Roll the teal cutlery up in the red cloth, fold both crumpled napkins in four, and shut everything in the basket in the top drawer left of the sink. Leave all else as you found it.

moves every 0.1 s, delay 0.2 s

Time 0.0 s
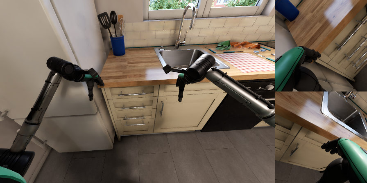C541 R550592349500600499520501598096t515488623i521606624m504606625r487607622l472604602e599566262 L443589352501600500480501402096t515512623i521394624m504394625r487393622l472396602e404588266 E513533

hold
E491499
E467496
E433491
E398486
E372483
E361481
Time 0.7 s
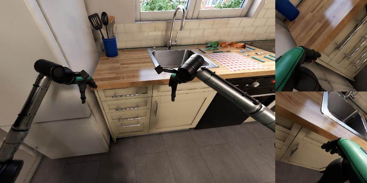C541 R538592353500600499511501599096t515488623i521606624m504606625r487607622l472604602e594566271 L430589346501600500489501401096t515512623i521394624m504394625r487393622l472396602e401589256 E507532

E365482
E386485
E419489
hold
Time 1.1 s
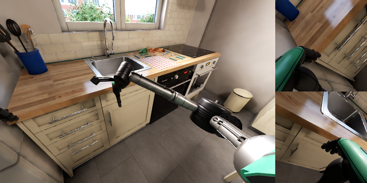C536 R468594354500600499459501591096t515488623i521606624m504606625r487607622l472604602e558568312 L379592293500600501541501409096t515512623i521394624m504394625r487393622l472396602e398591201 E476528

hold
hold
hold
hold
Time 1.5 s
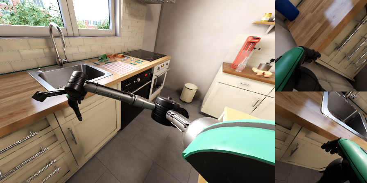C532 R434596340501600499436501577096t515488623i521606624m504606625r487607622l472604602e533569324 L365593257500600501564501423096t515512623i521394624m504394625r487393622l472396602e409592174 E460526

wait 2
E492503
E468512
E435524
E402536
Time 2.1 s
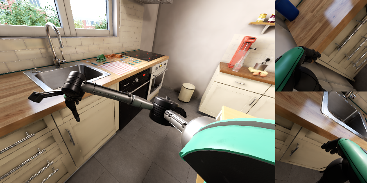C533 R432596339501600499434501575096t515488623i521606624m504606625r487607622l472604602e531569325 L364593255500600501566501425096t515512623i521394624m504394625r487393622l472396602e410592172 E459526

E382543
E381543
E400536
E434524
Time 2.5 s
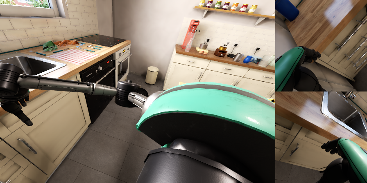C538 R394593306501600500411501545096t515488623i521606624m504606625r487607622l472604602e491567329 L363591203500600501589501455096t515512623i521394624m504394625r487393622l472396602e435590143 E437534

hold
hold
hold
hold
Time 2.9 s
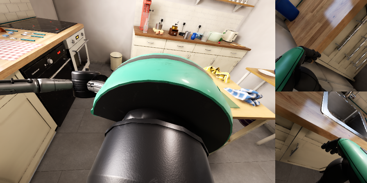C541 R375592273501600500402501518096t515488623i521606624m504606625r487607622l472604602e461565323 L374589165500600501598501482096t515512623i521394624m504394625r487393622l472396602e461588129 E421540

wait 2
R500499500 L500499500
R500495500 L500496500
R501489500e503498494 L501489500e501489498
R501481500500500501500e505494490 L501482500500500501500e504479497
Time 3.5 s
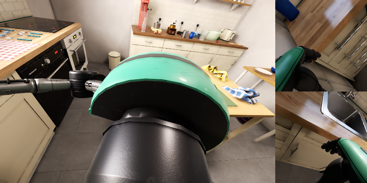C542 R375591272501600500401501517096t515488623i521606624m504606625r487607622l472604602e460565323 L375589164500600501599501483096t515512623i521394624m504394625r487393622l472396602e462588129 E420540

R501474500e506487488 L501474499e504472497
R502472500e504484488 L502473499e501472499
R501473500e503482490 L500473500e500472499
R499477500e504481491 L499477501e501474500
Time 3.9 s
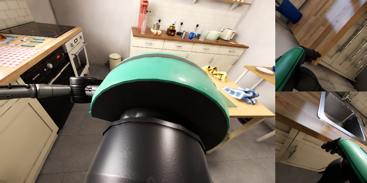C541 R372590273500600500401500517096t515488623i521606624m504606625r487607622l472604602e458570320 L372588164499600501599501483096t515512623i521394624m504394625r487393622l472396602e459588128 E420540

R499479500e504481492 L499477501e502475500
R500479499e504481493 L500478500e503475500
R501480500e504481493 L501479500e503476499
R500479500e504481493 L501480500e503476500
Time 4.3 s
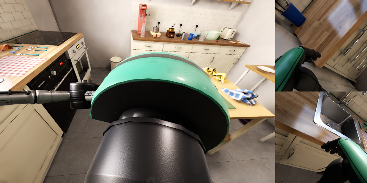C541 R368590273500600500401500517096t515488623i521606624m504606625r487607622l472604602e456572317 L368587165499600501599501483096t515512623i521394624m504394625r487393622l472396602e456587129 E420540

R500478500e503480493 L500478500e502475500
R500478500e503480493 L500478500e502475500
R500479500e503481493 L500479500e502476500
R500480500e503482492 L500480500e502476500
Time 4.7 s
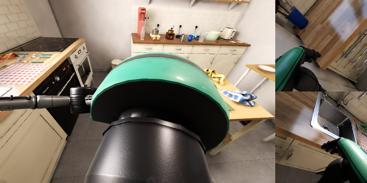C541 R365591274500600500401500517096t515488623i521606624m504606625r487607622l472604602e454574315 L365588166499600501599501483096t515512623i521394624m504394625r487393622l472396602e454586129 E420540

R500480500e503483492 L500480500e502476500
R500483500e503484491 L500483500500500499500e503477499
R500489500e504489491 L500489500e504481499
Re503497493
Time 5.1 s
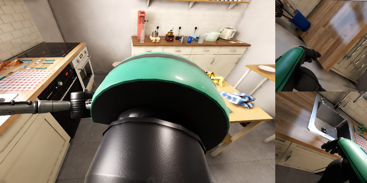C541 R362592274500600500401500517096t515488623i521606624m504606625r487607622l472604602e453576312 L363589166499600501599501483096t515512623i521394624m504394625r487393622l472396602e452586130 E420540

R500500500500500499500
hold
hold
hold
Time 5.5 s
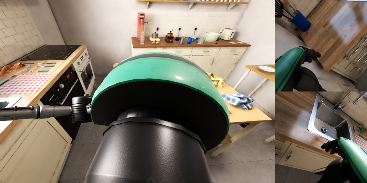C541 R362595274501600500401501517096t515488623i521606624m504606625r487607622l472604602e454577310 L362592166500600501599500483096t515512623i521394624m504394625r487393622l472396602e452585130 E420540

B500499500
B503494504
B508483512
B514471521
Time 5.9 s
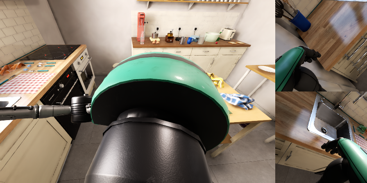C541 R362594274501600500401501517096t515488623i521606624m504606625r487607622l472604602e454577310 L362592166500600501599500483096t515512623i521394624m504394625r487393622l472396602e452585130 E420540

B519460528
B524451533
B528444538
B530441541
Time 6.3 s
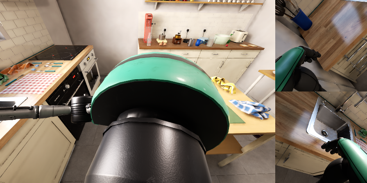C541 R362594274501600500401501517096t515488623i521606624m504606625r487607622l472604602e455577308 L362592166500600501599500483096t515512623i521394624m504394625r487393622l472396602e452585128 E420540

B530441542
B528444540
B526448536
B522456530
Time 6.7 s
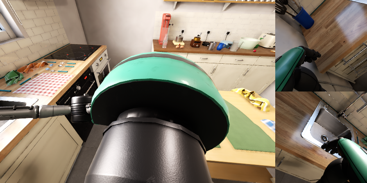C541 R362594274501600500401501517096t515488623i521606624m504606625r487607622l472604602e456577307 L362591166500600501599500483096t515512623i521394624m504394625r487393622l472396602e452585127 E420540

B517465524
B511477516
hold
hold
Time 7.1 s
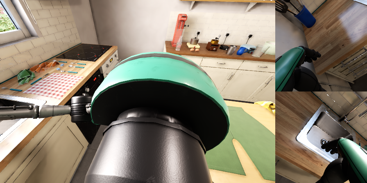C541 R362594274501600499401501517096t515488623i521606624m504606625r487607622l472604602e455577307 L362591166500600500599500483096t515512623i521394624m504394625r487393622l472396602e452585127 E420540

hold
hold
hold
hold
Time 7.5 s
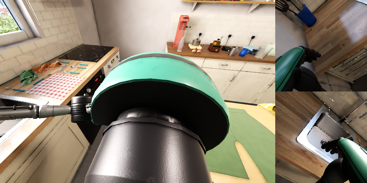C541 R362594274501600500401501517096t515488623i521606624m504606625r487607622l472604602e453577311 L362592166500600501599500483096t515512623i521394624m504394625r487393622l472396602e452585131 E420540

hold
hold
hold
hold
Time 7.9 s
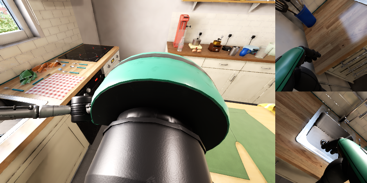C541 R362594274501600500401501517096t515488623i521606624m504606625r487607622l472604602e454577309 L362591166500600500599500483096t515512623i521394624m504394625r487393622l472396602e452585129 E420540

hold
E506500
E523501
E551503
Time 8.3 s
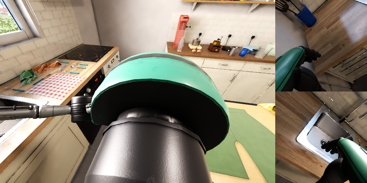C541 R362594274501600500401501517096t515488623i521606624m504606625r487607622l472604602e454577310 L362591166500600501599500483096t515512623i521394624m504394625r487393622l472396602e452585130 E420540

E583505
E614507
E639508
E658510
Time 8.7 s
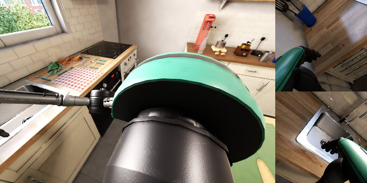C542 R375594302501600500407501537096t515488623i521606624m504606625r487607622l472604602e472577318 L352591197500600501593500462096t515512623i521394624m504394625r487393622l472396602e433585142 E433541

E669510
E671511
E664510
E649509
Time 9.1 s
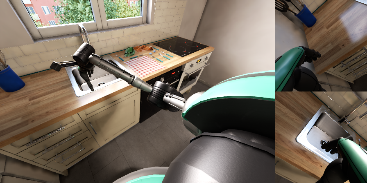C544 R446592363501600499448501586096t515488623i521606624m504606625r487607622l472604602e533576317 L364590292500600501552500414096t515512623i521394624m504394625r487393622l472396602e396584200 E470543

E627508
E598506
E565504
hold
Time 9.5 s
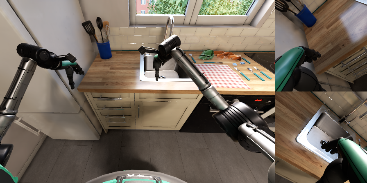C547 R534592370500600499507501600096t515488623i521606624m504606625r487607622l472604602e579575282 L427589358501600500493500400096t515512623i521394624m504394625r487393622l472396602e400583265 E505545

hold
hold
hold
hold
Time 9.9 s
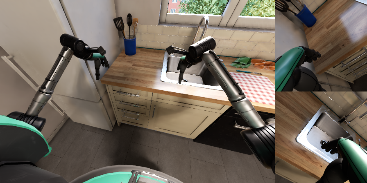C547 R557591362500600499523501597096t515488623i521606624m504606625r487607622l472604602e587574268 L450589369501600500477500403096t515512623i521394624m504394625r487393622l472396602e407582281 E514546

hold
L500500500m500501500r500501500
L502504499502500500500t500494501i500506501m500506500r500506500l500504502
L504509498504500499500t500489501i500511501m500512500r500512500l500509504
L507517497507500498500t500488501i500512501m500512500r500512500
L510523496510500497500t500487500i500512500m500512500r500512500
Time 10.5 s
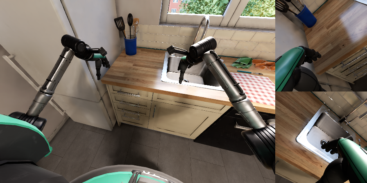C547 R558591362500600499524501597096t515488623i521606624m504606625r487607622l472604602e587574268 L451590369501600502476502403095t515508624i521399625m504398625r487397622l472398604e407583281 E514546

L512529495512500497500t500488500i500511500m500512500r500512500l501506503
L513531495514500497500t500488500i500511500m500512500r500512500l501510503
L514533495514500496500t500488500i500511500m500512500r500512500l501512502
L514533495514500496500t500492500i500503500m500501500r500505500l500509501
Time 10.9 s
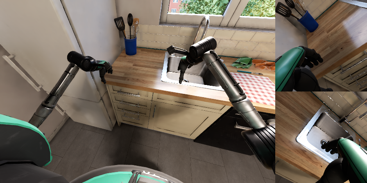C547 R558591362500600499524501597096t515488623i521606624m504606625r487607622l472604602e587574268 L455600368504599516477517404063t515492624i521414626m504414625r488414622l472407608e407589272 E514546

L514533494514500497500t500501500i500501500m500501500l500501500
L514534494515500497500t500499500i500503500m500503500r500502500l500504500
L513534495515500496500t500491499i500507499m500505499
L513534496514500496500t500499500i500502500m500502500l500501500
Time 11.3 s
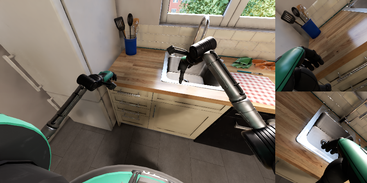C547 R558591362500600499524501597096t515488623i521606624m504606625r487607622l472604602e587574268 L461613367509593535478536409050t515485624i521420626m504420625r488421622l473416609e410596258 E514546

L514533497514500496500t500494500i500504500m500502500l500501500
L515534500514500497500t500503500i500499500m500500501
L516534503515500497500i500499500l500502500
L517534507515500497500
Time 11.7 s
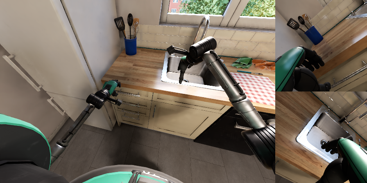C547 R558591362500600499524501597096t515488623i521606624m504606625r487607622l472604602e587574268 L466626367513584553480555419040t515480624i521426625m504424625r488423622l473420609e418602245 E514546

L518533509514500496500
L518533510514500496500
L517531509513500496500
L515528508512500497500
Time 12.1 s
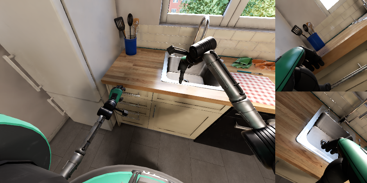C547 R558591362500600499524501597096t515488623i521606624m504606625r487607622l472604602e587574268 L473640370517571569483571431044t515483624i521424625m504424626r488423622l473421609e435607241 E514546

L511520507509500498500
L507514504506500499500
L503506502503500499500
L501502501
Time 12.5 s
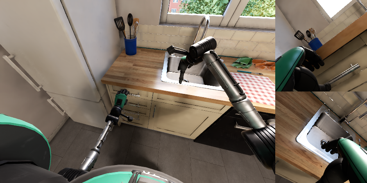C547 R558591362500600499524501597096t515488623i521606624m504606625r487607622l472604602e587574268 L479650374519559578486581443044t515483624i521424625m504424626r488423622l473421609e449608246 E514546

hold
hold
hold
hold
L500500500t500499500i500501500m500501499r500504500l500504500
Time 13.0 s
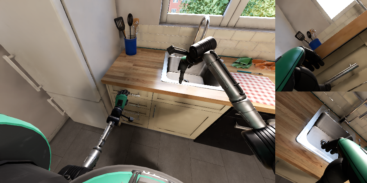C547 R558591362500600499524501597096t515488623i521606624m504606625r487607622l472604602e587574268 L479651374520558579486582444044t515483624i521424625m504424626r488423622l473421609e451608248 E514546

L501502502t500491499i500505499m500503499
L501503504t500496500i500504500m500504500
L501503505t501491499i500505500m500503500
L501504505t500502500i500499500m500501500
L501504505t500502501i500499500m500501500
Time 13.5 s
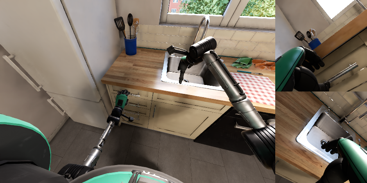C547 R558591362500600499524501597096t515488623i521606624m504606625r487607622l472604602e587574268 L480651375520557579486582444035t515477624i521428625m504426625r488427622l473425609e451608250 E514546

L501503504i500499500
L501503504
L501503504
L501504505
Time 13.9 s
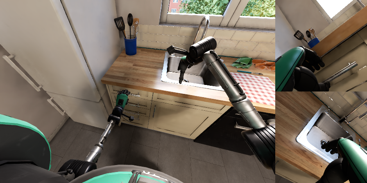C547 R558591362500600499524501597096t515488623i521606624m504606625r487607622l472604602e587574268 L480653377520558579486582444036t515478624i521428625m504428625r488427622l473425609e452607253 E514546

L501504505
L501504504
L501503504
L501504504
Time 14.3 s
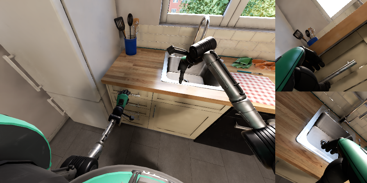C547 R558591362500600499524501597096t515488623i521606624m504606625r487607622l472604602e587574268 L481655379520558579486582444035t515479625i521428625m504428625r488427622l473425609e453607256 E514546

L501503505
L501503505
L501504504
L501504505
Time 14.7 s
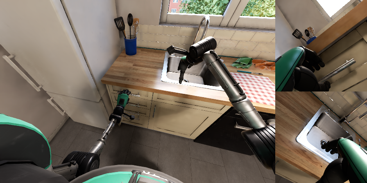C547 R558591362500600499524501597096t515488623i521606624m504606625r487607622l472604602e587574268 L481656381520557579486582444035t515479625i521428625m504428625r488427622l473425609e453606259 E514546

L501503505
L501503505
L501504504
L501504504
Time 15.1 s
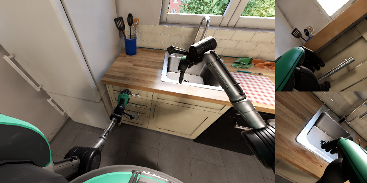C547 R558591362500600499524501597096t515488623i521606624m504606625r487607622l472604602e587574268 L481658383520557579486582444035t515479625i521428625m504428625r488427622l473425609e454605263 E514546

L501503505
L501503505
L501503505
L502504504
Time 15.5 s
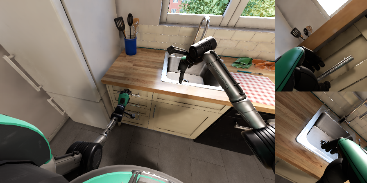C547 R558591362500600499524501597096t515488623i521606624m504606625r487607622l472604602e587574268 L482659385520558579486582444035t515479625i521428625m504428625r488427622l473425609e455604267 E514546

L502503505
L501503504
L501503505
L501504504
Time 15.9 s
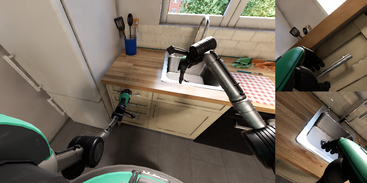C547 R558591362500600499524501597096t515488623i521606624m504606625r487607622l472604602e587574268 L483661386520557579486582444035t515479625i521428625m504428625r488427622l473425609e455602272 E514546

L500502504
hold
L500500500
hold
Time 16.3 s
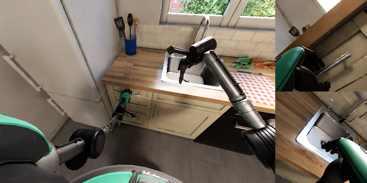C547 R558591362500600499524501597096t515488623i521606624m504606625r487607622l472604602e587574268 L483662388520557579486582444035t515479625i521428625m504428625r488427622l473425609e456599277 E514546

hold
hold
Lt500495500i500503500m500504500r500504500l500504500
Lt500494500i500504500m500505500r500505500l500505500
Lt500494500i500504500m500505500r500505500l500505500
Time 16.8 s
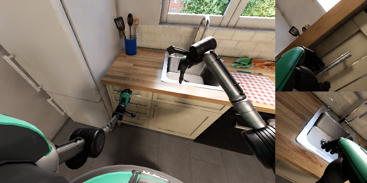C547 R558591362500600499524501597096t515488623i521606624m504606625r487607622l472604602e587574268 L483662388520558579486582444035t515479625i521428625m504428625r488427622l473425609e456599277 E514546

Lt500494500i500504500m500505500r500505500l500505500
Lt500495500i500504500m500505500r500505500l500505500
Lt500495500i500504500m500505500r500505500l500505500
Lt500495500i500504500m500505500r500505500l500505500
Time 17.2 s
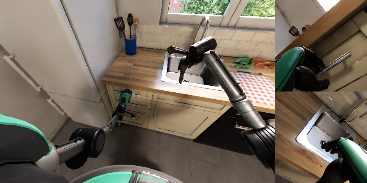C547 R558591362500600499524501597096t515488623i521606624m504606625r487607622l472604602e587574268 L483662388520558579486582444023t515472625i521433625m504434625r488433622l472431609e456599277 E514546

Lt500495500i500504500m500500499r500501500l500505500
Lt500495499i500504500m500499499l500505500
Lt500495500i500505500m500499500l500505500
Lt500495500i500500499l500505500
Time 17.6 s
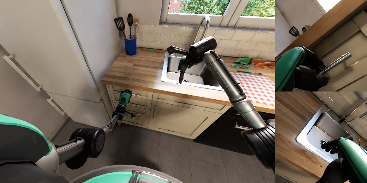C547 R558591362500600499524501597096t515488623i521606624m504606625r487607622l472604602e587574268 L483662388520557579486582444013t515465625i521437625m504438626r487438622l472438609e456599277 E514546

Li500500499l500506500
Lt500497499i500503499r500501500l500502500
Lt501486494i499511497m500504498r500503499l501499500
Lt503475488i499517495m500508497r500504498
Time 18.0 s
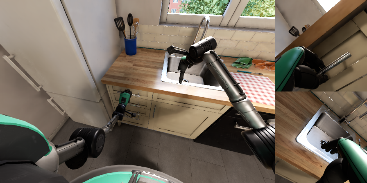C547 R558591362500600499524501597096t515488623i521606624m504606625r487607622l472604602e587574268 L483662388520558579486582444009t515461625i521437625m504437626r487437622l472444610e456599277 E514546

Lt504469484i499520493m500509496r501506498
Lt504471485r501505498l500501499
hold
Ll499502499
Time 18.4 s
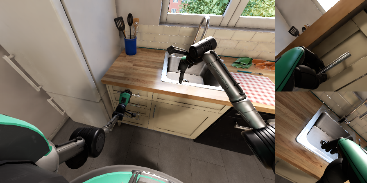C547 R558591362500600499524501597096t515488623i521606624m504606625r487607622l472604602e587574268 L483662388520558579486582444004t516458624i521440625m504439625r487437621l473443610e456599277 E514546

Lr500504499
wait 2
Lt504470484l501500500
L499499496
L498499492
L496499486
L495499480
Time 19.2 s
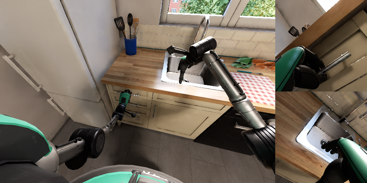C547 R558591362500600499524501597096t515488623i521606624m504606625r487607622l472604602e587574267 L483662388520558579486582444004t516458624i521440626m504439625r488438622l473443609e456599276 E514546

L493499472
L492499467
L492499466
L492498469
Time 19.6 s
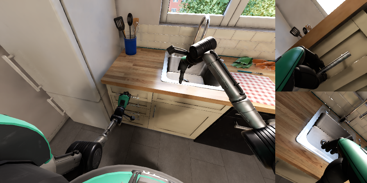C547 R558592362500600499524501597096t515488623i521606624m504606625r487607622l472604602e587574267 L481662381520558579486582444004t516457623i521439626m504438625r487437622l473443609e454604266 E514546

L492498470
L492498470
L492498469
L492498469
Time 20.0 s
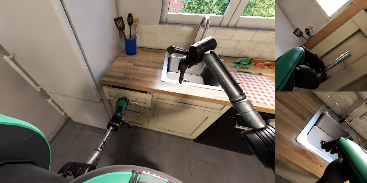C547 R558591362500600499524501597096t515488623i521606624m504606625r487607622l472604602e587574267 L478662368520558579486581444003t516458624i521440626m504439625r488437622l473443609e452608251 E514546

L492498469
L492498469
L492498469
L492498469
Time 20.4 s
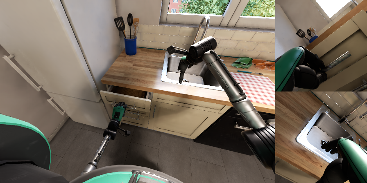C547 R558591362500600499524501597096t515488623i521606624m504606625r487607622l472604602e587574268 L475663356519558579486581444003t516458624i521440626m504439625r488438622l473443609e449608238 E514546

L492498469
L492498469
L492498469
L492498469
